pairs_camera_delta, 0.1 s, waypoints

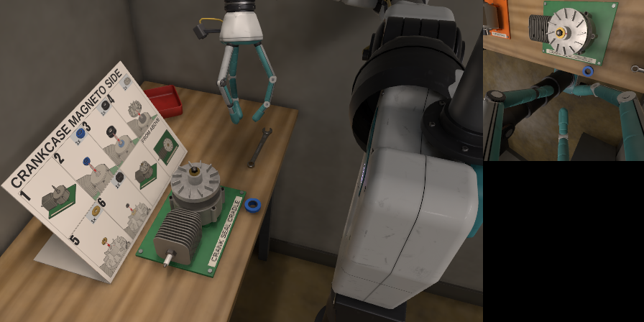R 5 -93 867, 4 95 31, 63 -26 73, 35, tips 0 -24 200, 21 12 199, -21 12 199. Base. Camera 815, 0 -70 -71

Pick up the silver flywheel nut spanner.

position x=+7 y=-29 z=+41 rotation rx=+7.0 ry=+18.8 rz=+7.7 grip=-1 thumb thumb_x=+0 thumb_y=+1 thumb_z=+0 index index_x=+0 index_y=+0 index_z=+0 middle middle_x=+0 middle_y=+0 middle_z=+0 | base forward=+0 left=-1 turn_left=+0.0
